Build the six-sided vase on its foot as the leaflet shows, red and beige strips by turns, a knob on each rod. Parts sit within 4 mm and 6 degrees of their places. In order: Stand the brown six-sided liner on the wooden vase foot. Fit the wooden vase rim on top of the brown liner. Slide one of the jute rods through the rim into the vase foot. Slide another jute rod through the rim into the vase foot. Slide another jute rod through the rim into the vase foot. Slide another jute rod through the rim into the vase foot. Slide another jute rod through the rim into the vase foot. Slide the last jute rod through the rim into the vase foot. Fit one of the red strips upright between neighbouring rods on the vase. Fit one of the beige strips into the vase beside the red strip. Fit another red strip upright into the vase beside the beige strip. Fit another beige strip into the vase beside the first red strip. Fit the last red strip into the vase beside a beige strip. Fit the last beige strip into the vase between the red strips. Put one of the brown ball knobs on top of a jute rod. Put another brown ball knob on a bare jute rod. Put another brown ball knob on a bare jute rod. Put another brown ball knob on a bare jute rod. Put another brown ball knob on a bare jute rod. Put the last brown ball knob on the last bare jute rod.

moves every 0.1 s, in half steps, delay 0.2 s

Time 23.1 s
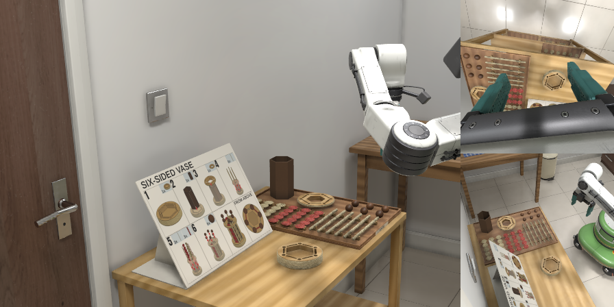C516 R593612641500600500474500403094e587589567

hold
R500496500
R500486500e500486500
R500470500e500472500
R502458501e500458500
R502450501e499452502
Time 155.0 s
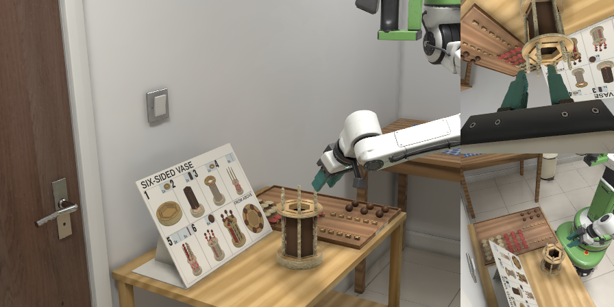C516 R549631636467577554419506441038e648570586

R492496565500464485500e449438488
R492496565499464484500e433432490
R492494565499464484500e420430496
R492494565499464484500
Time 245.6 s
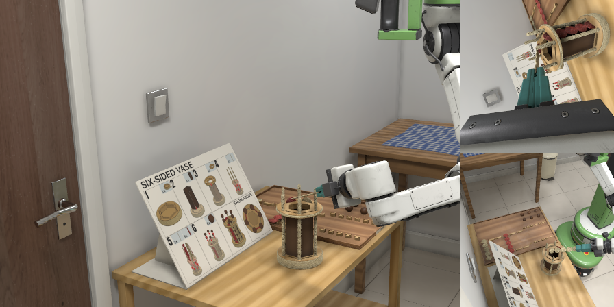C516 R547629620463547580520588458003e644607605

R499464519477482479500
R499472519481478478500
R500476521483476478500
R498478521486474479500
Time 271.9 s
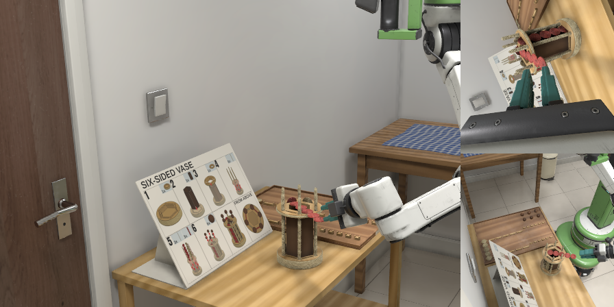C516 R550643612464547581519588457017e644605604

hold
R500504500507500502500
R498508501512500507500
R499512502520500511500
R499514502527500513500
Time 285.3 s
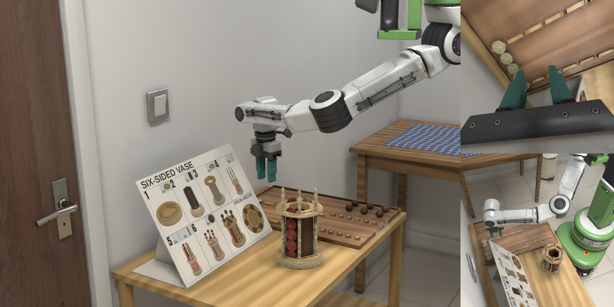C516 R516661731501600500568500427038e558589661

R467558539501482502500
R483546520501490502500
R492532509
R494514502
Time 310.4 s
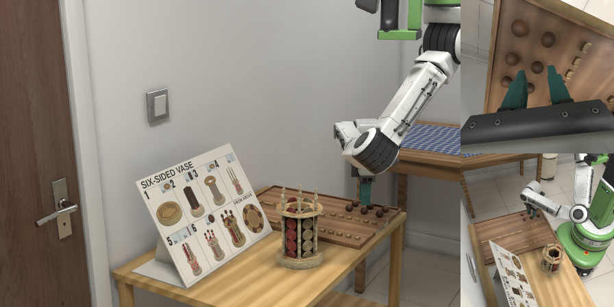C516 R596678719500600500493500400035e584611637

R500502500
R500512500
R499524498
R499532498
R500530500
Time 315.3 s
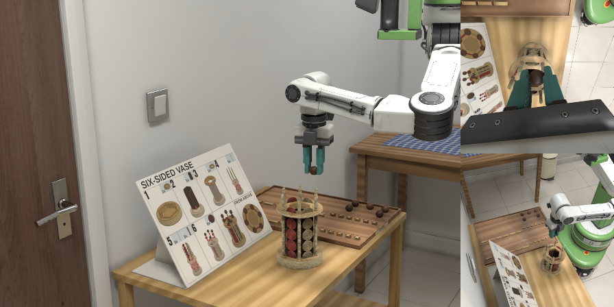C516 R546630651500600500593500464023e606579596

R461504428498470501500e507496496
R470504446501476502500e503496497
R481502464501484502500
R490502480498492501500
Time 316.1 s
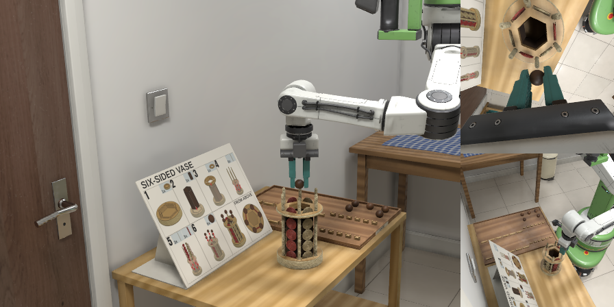C516 R535631631500600500600500492023e609578594

hold
R500502500
R500506500
R501510502
R501512502
R500512500
R500510500
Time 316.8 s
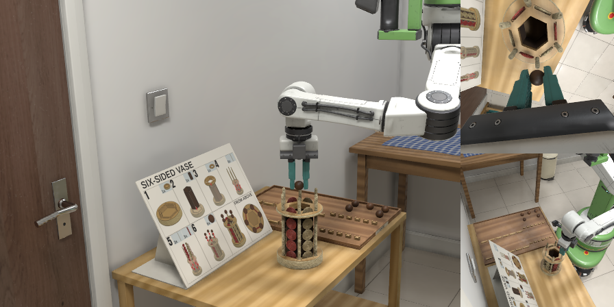C516 R535633631500600500600500492023e609579594

R502510499
R502512499
R500512500
R500510500
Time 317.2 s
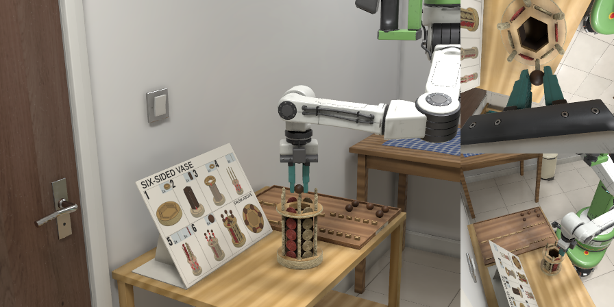C516 R535635631500600500600500492023e609580595

R500510500
R500510500
R500512500
R500512500
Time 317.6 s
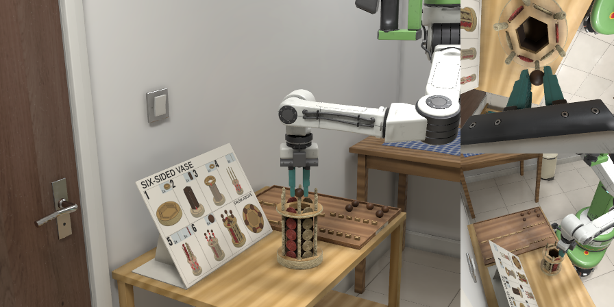C516 R535638631500600500600500492023e609581595

R500510500
R500510500
R500510500
hold
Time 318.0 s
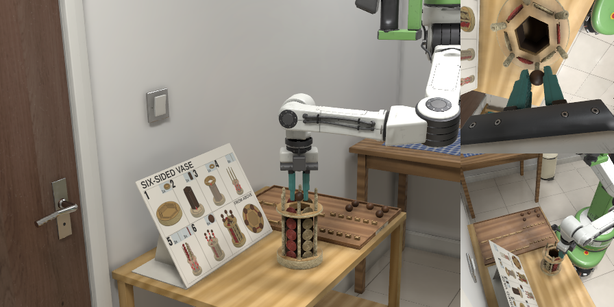C516 R535640631500600500600500492023e609583596

hold
R502500501
hold
R500500500500500500509
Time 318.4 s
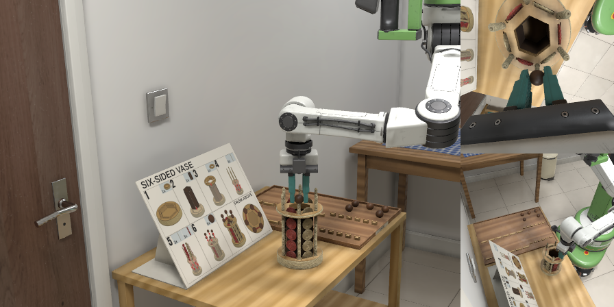C516 R535642631500600500600500492023e610583596

hold
hold
hold
hold
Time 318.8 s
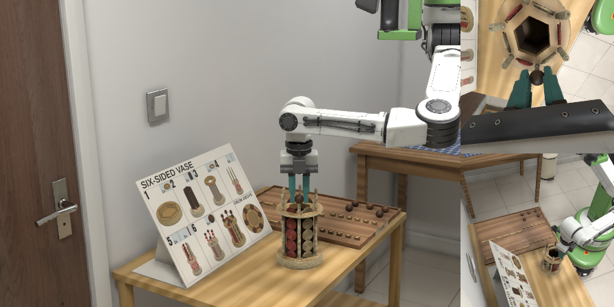C516 R535642631500600500600500492023e610583596

hold
R500496500
R500480500
R503460503e496478493
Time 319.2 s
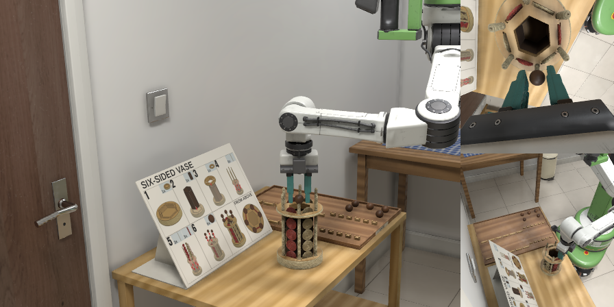C516 R535641631500600500600500492032e610583596

R510446520500504500503e493472491
R518442541500510500500e490472493
R530462568500520500500e487486499
R541486590500526500500e484504509
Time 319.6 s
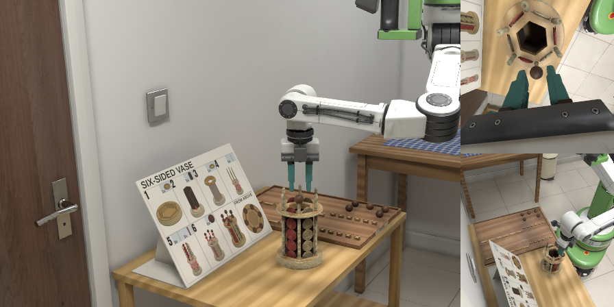C516 R537631635500600500599500489035e608578594

R548498601499528498500e477512515
R546500601501528498500e468514520
R548506601502528499500e465514523
R548510601500528500500e460518528
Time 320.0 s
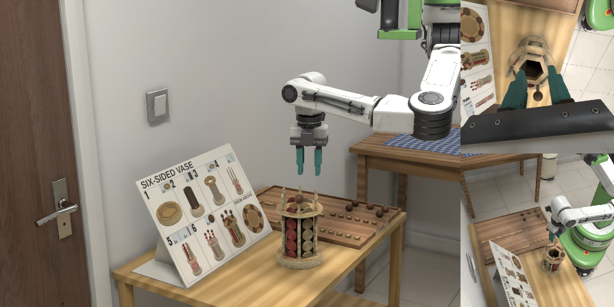C516 R546629655500600499595500469035e603580597

R547518599500528500500e456522534
R549528596502528499500e457524537
R550538594502528499500
R549544590500528500500
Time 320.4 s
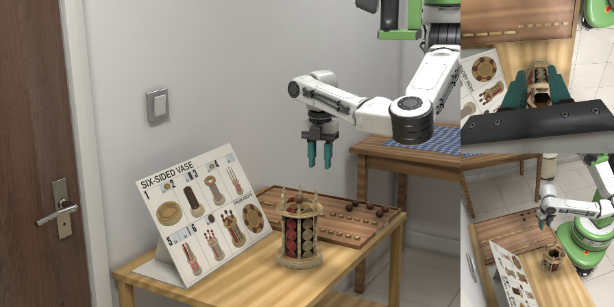C516 R556634676500600500587500450035e595584604

R548554586500530500500
R547558582502528499500
R546560580502528499500e469538557
R546560580500528500500e466534562
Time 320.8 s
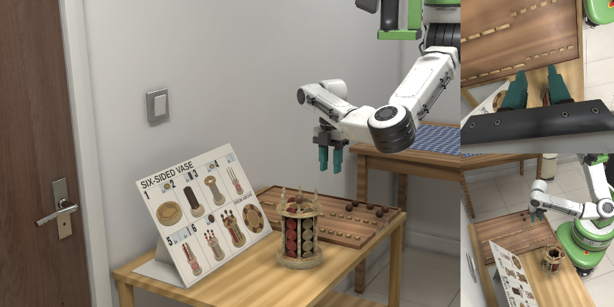C516 R566645695500600500574500433035e587593615

R548562580500528500500e469536567
R548562580500528500500e474540570
R546564578502528499500e479540573
R544566573502526499500e487538570
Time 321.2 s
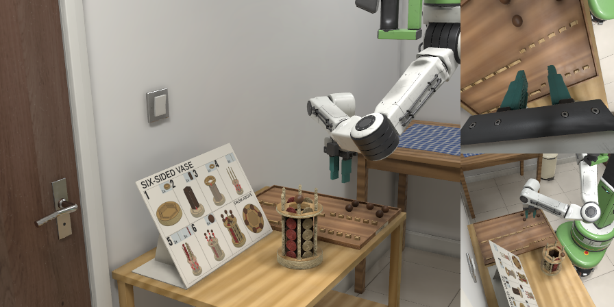C516 R576658712500600499558500419035e580600630

R536568558500520500500e494534560
R525568545501514502500e501530546
R514554527502508501500
R505536511502504499500
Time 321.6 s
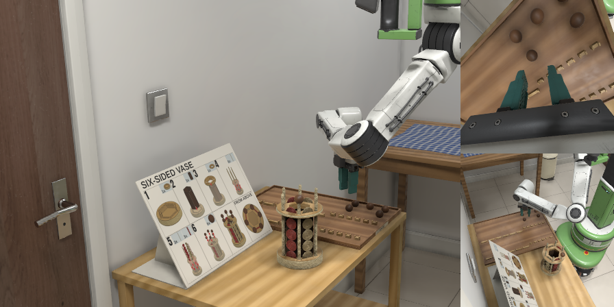C516 R584673725500600499545500411035e578608643

R501518502
hold
hold
hold
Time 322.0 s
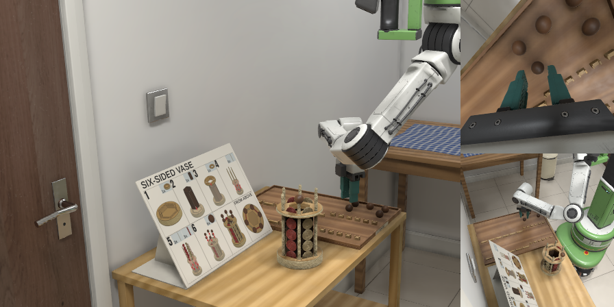C516 R585678727500600500543500410035e579610644

hold
R500512500
R499526498
R501530498
R502528499
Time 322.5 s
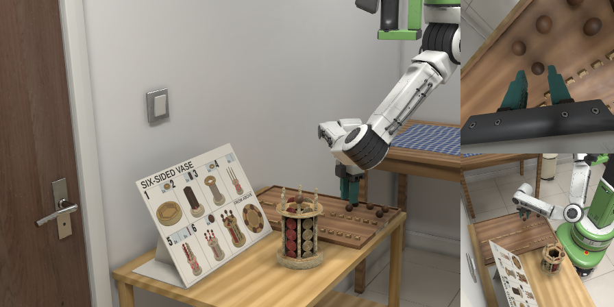C516 R585681727500600500544500410035e580611644

R500526500
R500520500
R500510500
hold
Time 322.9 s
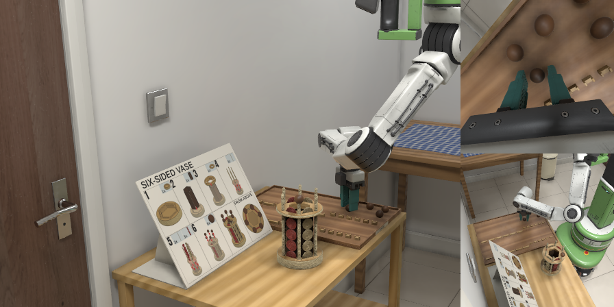C516 R585686726500600500544500410035e581612645

hold
R500500500500500500497
hold
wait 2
R500498500500500500497
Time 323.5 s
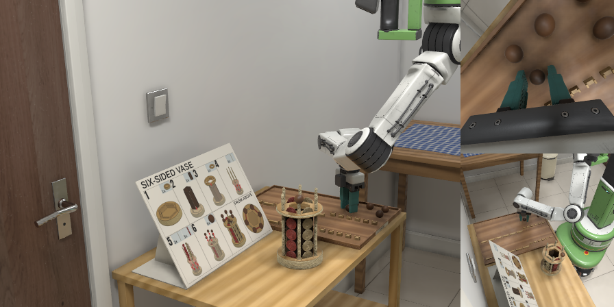C516 R585687726500600500544500410032e582612645

hold
R500500500500500500497
R502500499
R502500499500500500497
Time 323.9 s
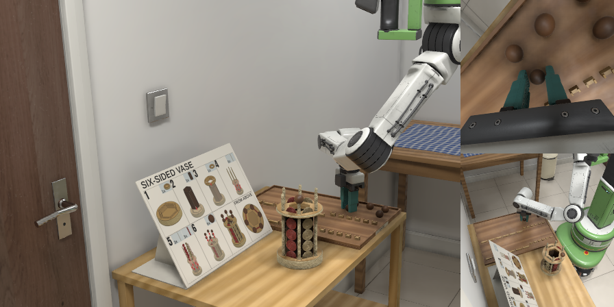C516 R585687726500600500544500410026e582612645

hold
R500500500500500500497
hold
R500496500500500500497
R500480500
R499462498
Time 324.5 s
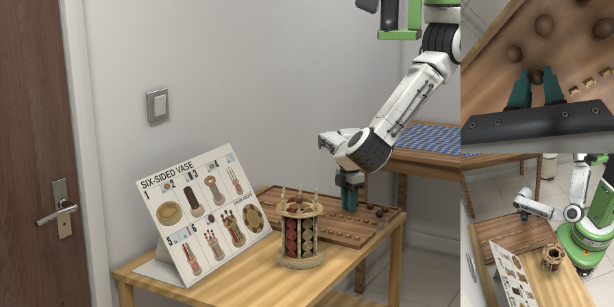C516 R585687726500600500544500410023e582612645

R492440488500496500500e485476484
R484426473500492500500
R471426450500488500500
R462432434500484500500
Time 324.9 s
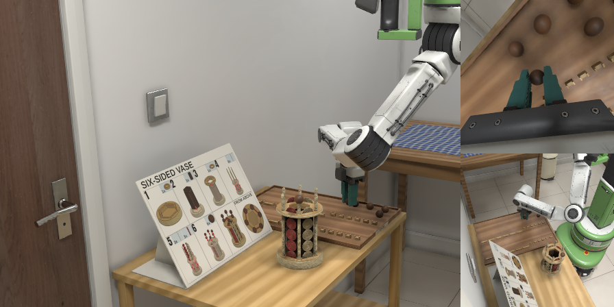C516 R584677725500600500545500411023e579608641

R456436425498480501500
R455438423498480501500e513454430
R455438423500480500500e517452430
R455438423500480500500e523454435
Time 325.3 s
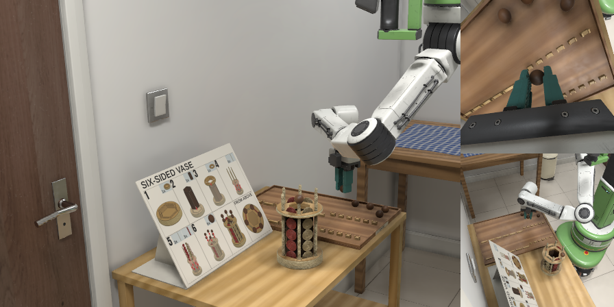C516 R577664713500600500555500416023e581602630

R458438425499480498500e527456440
R458438425499480498500e528454444
R455438423500480500500
R454440422498480501500
